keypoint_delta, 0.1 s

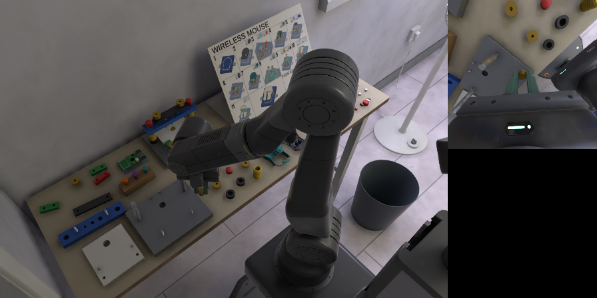R -84 852 552, 0 100 0, 99 0 -11, 16. Base. Camera 945, -2 77 63, 100 2 0

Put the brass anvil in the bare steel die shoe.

R442509498515501497483501501 B500500500
